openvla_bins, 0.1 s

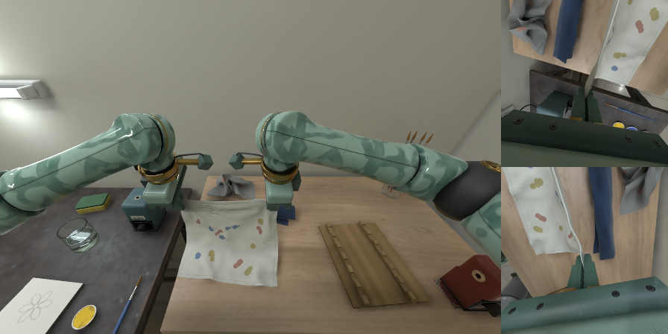R 55 92 455, 0 68 74, 1 -74 68, 2. L -173 92 459, 0 67 74, 0 74 -67, 2. Base. Head 0 36. Camera 1308, 0 -81 -59

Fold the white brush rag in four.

128 128 135 128 128 128 7 128 128 135 128 128 128 7 128 128 128 128 128
